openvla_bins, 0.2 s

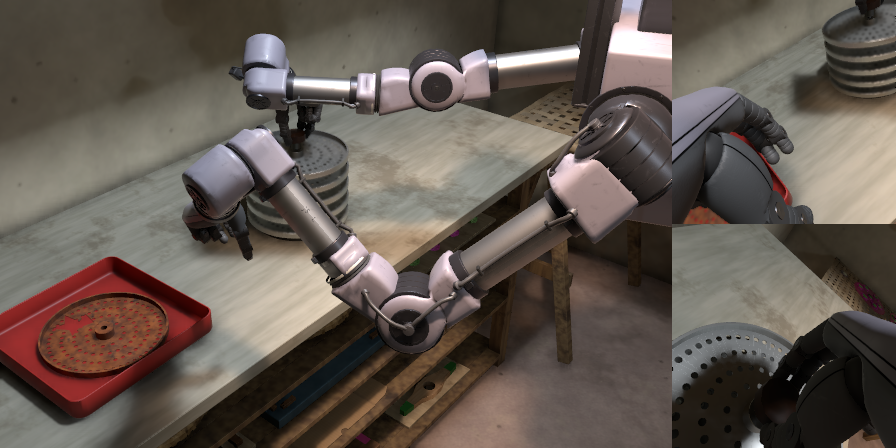R -83 -184 1573, 0 85 52, 57 -43 70, 34, tips 13 21 124, 23 71 125, 5 69 125, -12 43 56, -28 40 51. L -157 29 1207, 24 72 66, 56 45 -70, 49, tips 15 -15 124, 23 -79 125, 5 -78 125, -11 -40 66, -27 -37 59. Base. Camera 866, -1 -85 -52

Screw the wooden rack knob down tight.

128 128 128 128 125 127 51 124 112 134 128 137 131 128 135 131 128 128 128 128 128 128 128 128 128 128 128 128 131 128 128 128 128 128 128 128 128 128 128 128 128 128 128 128 128 128 128
